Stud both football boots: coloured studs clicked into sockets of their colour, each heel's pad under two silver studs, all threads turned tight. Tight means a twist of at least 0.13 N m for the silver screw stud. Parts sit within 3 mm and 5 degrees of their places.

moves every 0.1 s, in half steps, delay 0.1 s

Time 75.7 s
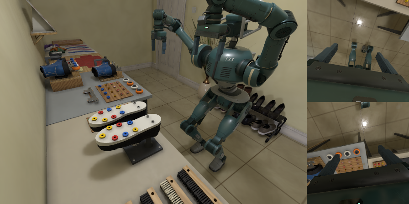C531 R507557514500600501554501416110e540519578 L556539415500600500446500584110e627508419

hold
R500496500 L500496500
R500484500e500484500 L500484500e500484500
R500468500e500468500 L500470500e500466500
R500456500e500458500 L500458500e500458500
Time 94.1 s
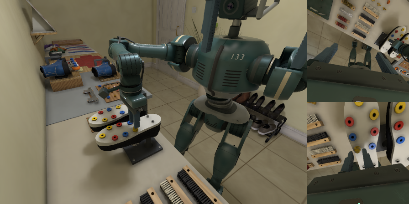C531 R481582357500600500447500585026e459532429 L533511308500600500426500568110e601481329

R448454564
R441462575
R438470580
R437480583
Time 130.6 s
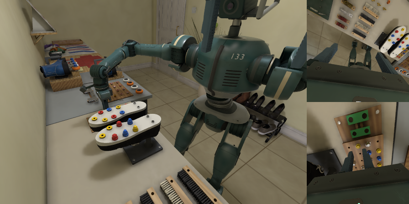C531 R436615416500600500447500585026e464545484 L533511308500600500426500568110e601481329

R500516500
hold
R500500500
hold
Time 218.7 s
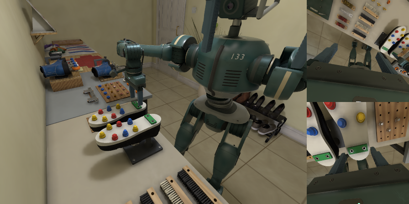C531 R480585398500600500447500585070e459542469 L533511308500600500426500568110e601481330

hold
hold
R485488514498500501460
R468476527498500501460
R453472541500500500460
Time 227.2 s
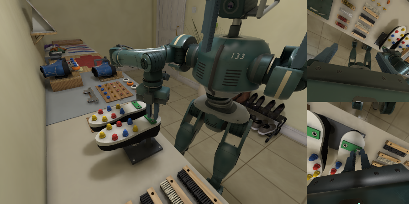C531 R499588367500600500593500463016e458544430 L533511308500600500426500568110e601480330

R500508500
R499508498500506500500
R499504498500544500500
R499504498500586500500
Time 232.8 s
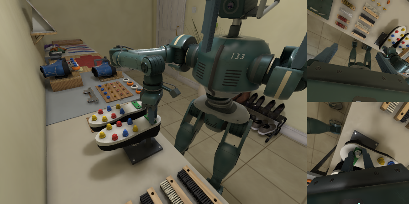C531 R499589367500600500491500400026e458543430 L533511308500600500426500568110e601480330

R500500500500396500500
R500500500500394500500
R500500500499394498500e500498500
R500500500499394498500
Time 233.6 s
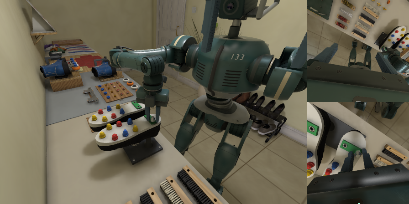C531 R499589367500600500599500484026e458545430 L533511308500600500426500568110e601481330

hold
hold
hold
R500500500502502499474
hold
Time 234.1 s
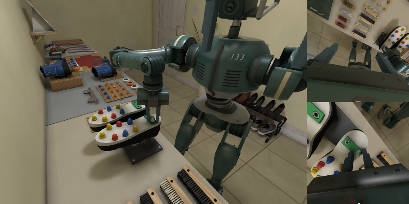C531 R499589367500600500600500501026e458545430 L533511308500600500426500568110e601481330

R500500500500500500500
hold
hold
hold
R500500500500524500500
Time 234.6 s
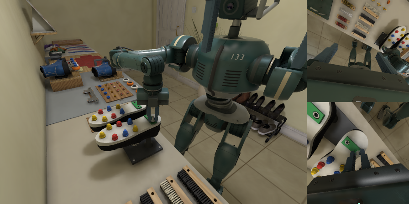C531 R499589367500600500600500501016e458545430 L533511308500600500426500568110e601481330

R500500500500566500500
R500500500500596500500e498490504
R500500500500604500500
R500500500501606502500
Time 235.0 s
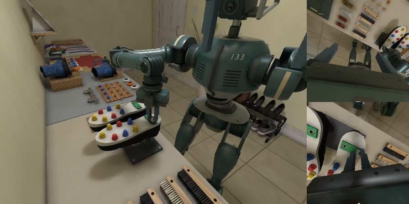C531 R499589367500600500587500450016e458544430 L533511308500600500426500568110e601480330

R500500500503606500500
R500500500502606499500
R500500500500606500500
R500500500500606500500
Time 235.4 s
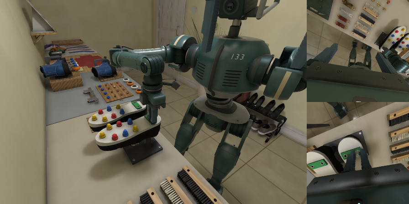C531 R499589367500600500524500403016e458544430 L533511308500600500426500568110e601480330

R500500500500606500500
R500500500503604500500
R500500500502606499500
R502500499500606500500e500494500
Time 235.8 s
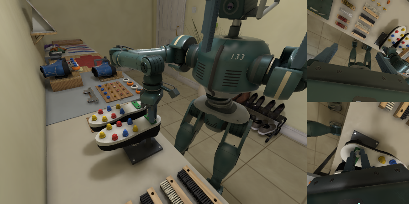C531 R499589367500600500456500410016e458544430 L533511308500600500426500568110e601480330

R502500499500606500500
R502500499502606499500
R500500500502608499500
R500500500500606500500
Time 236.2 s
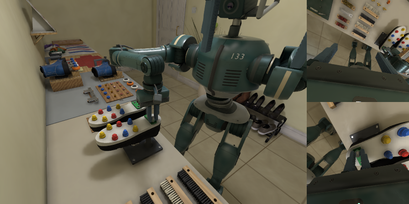C531 R499589367500600500405500470016e458543430 L533511308500600500426500568110e601480330

R500500500500606500500e500490503
R500500500502604499500
R500500500502604499500
R499500498502606499500
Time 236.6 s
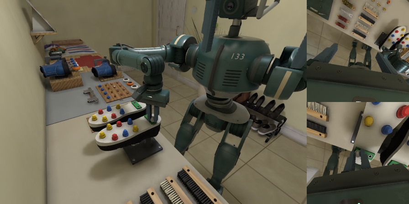C531 R499589367500600500417500556016e458541431 L533511308500600500426500568110e601480330

R499500498503606500500
R499500498501606502500
R500500500501606502500
R500500500500606500500
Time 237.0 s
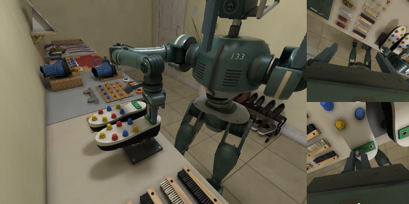C531 R499589367500600500474500597016e458541431 L533511308500600500426500568110e601480330

R500500500500606500500
R500500500502582499500e502488499
R500500500502538499500
hold
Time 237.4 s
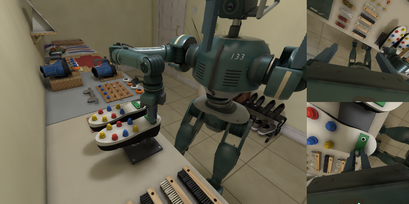C531 R499589367500600499548500588016e458540431 L533511308500600500426500568110e601481330

hold
R500500500500500500510
hold
hold
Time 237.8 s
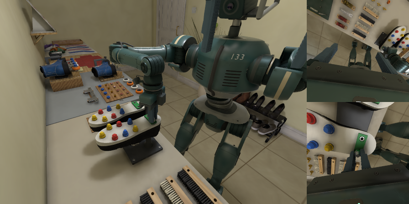C531 R499589367500600499549501587023e458540431 L533511308500600500426500568110e601481330

hold
R500500500500492500500
R500500500500456500500
R500500500500416500500
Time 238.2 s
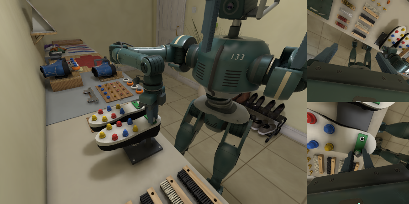C531 R499589367500600499547500588026e458540431 L533511308500600500426500568110e601481330

R500500500500398500500
R500500500500394500500
R500500500498394501500
R500500500498394501500
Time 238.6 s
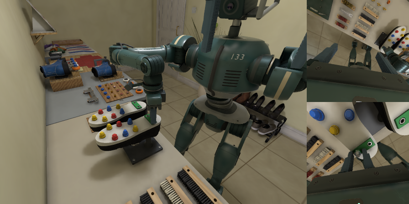C531 R499589367500600500469500595026e458541430 L533511308500600500426500568110e601481330

R500500500500394500500
R500500500500394500500e500498500
R500500500499394498500
R500500500499394498500
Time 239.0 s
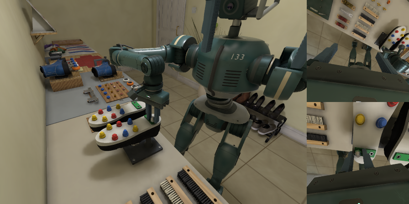C531 R499589367500600500409500542026e458542430 L533511308500600500426500568110e601481330

R500500500500396500500
R500500500498394501500
R500500500498394501500
R500500500500396500500e500498500
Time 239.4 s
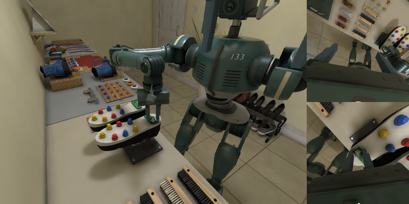C531 R499589367500600500407500464026e458543430 L533511308500600500426500568110e601481330

R500500500500394500500
R500500500499394498500
R500500500499394498500
R500500500500396500500
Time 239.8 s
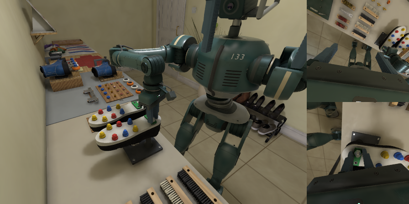C531 R499589367500600500461500408026e458544430 L533511308500600500426500568110e601480330

R500500500500394500500
R500500500500394500500e499496498
R500500500498394501500
R500500500498396501500
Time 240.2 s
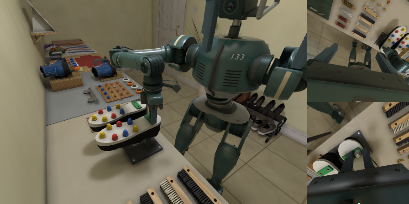C531 R499589367500600500540500408026e458544430 L533511308500600500426500568110e601480330

R500500500500394500500
R500500500500396500500
R500500500500394500500
R500500500500402500500
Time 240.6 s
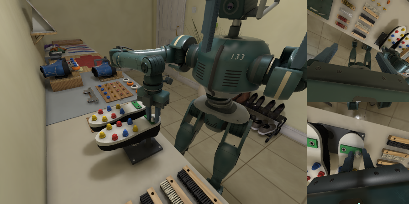C531 R499589367500600500593500464026e458545430 L533511308500600500426500568110e601480330

R500500500500438500500
R500500500500478500500
hold
hold
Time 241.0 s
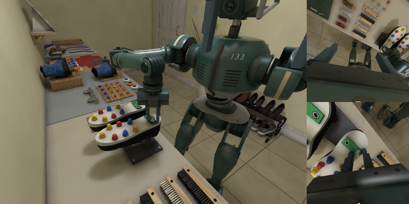C531 R499589367500600500600500502026e458545430 L533511308500600500426500568110e601480330

R500500500500502500474
hold
hold
R500500500
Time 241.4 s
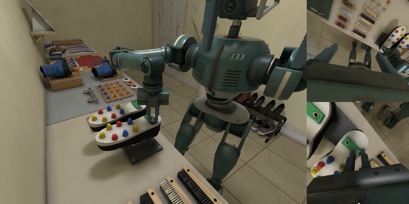C531 R499589367500600500600500501017e458545430 L533511308500600500426500568110e601480330

R500500500500508500500e500492500
R500500500500544500500
R500500500500584500500
R500500500500602500500
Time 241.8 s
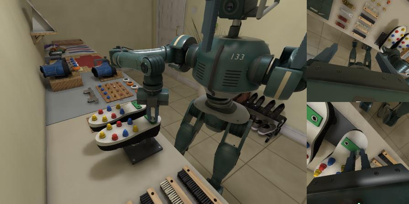C531 R499589367500600500599500487016e458544430 L533511308500600500426500568110e601481330

R500500500500606500500
R500500500500608500500
R500500500502604499500
R500500500502606499500
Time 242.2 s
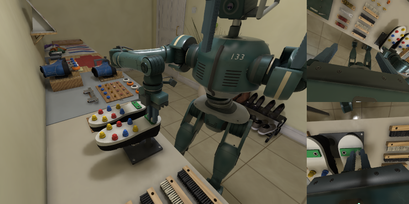C531 R499589367500600500552500415016e458544430 L533511308500600500426500568110e601481330

R500500500500606500500e500492500
R500500500500606500500
R500500500500606500500
R500500500502606499500
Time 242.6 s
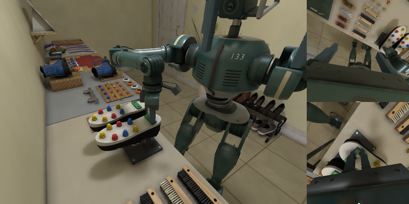C531 R499589367500600500484500401016e458543430 L533511308500600500426500568110e601480330

R500500500502606499500
R500500500503606500500
R500500500503606500500
R500500500502606499500e500490503
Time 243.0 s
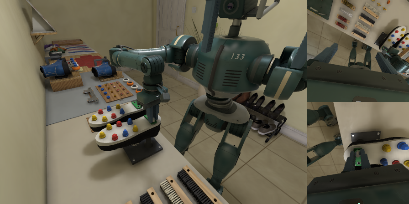C531 R499589367500600500413500451016e458543430 L533511308500600500426500568110e601480330

R500500500500606500500
R500500500500606500500
R500500500502606499500
R500500500502606499500
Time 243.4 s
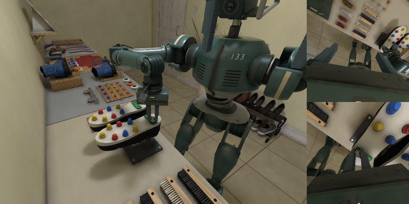C531 R499589367500600499404500530016e458542431 L533511308500600500426500568110e601480330

R500500500503604500500
R500500500503606500500
R500500500500608500500
R500500500500608500500
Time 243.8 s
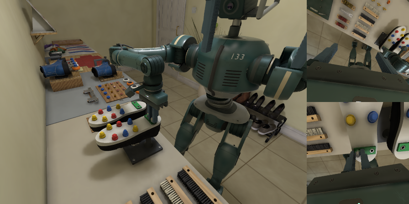C531 R499590367500600500446500584016e458542431 L533511308500600500426500568110e601480330

R500500500501606502500
R500500500503606500500e500488500
R500500500502598499500
R500500500500562500500
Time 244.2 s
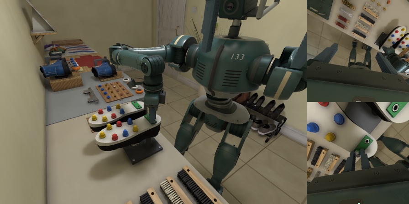C531 R499590367500600500533500594016e458540431 L533511308500600500426500568110e601481330

hold
hold
hold
R500500500500500500510
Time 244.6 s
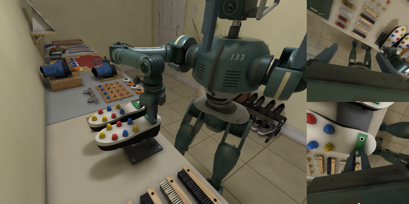C531 R499590367500600500549500587016e458540431 L533511308500600500426500568110e601481330

hold
hold
hold
R500500500500476500500
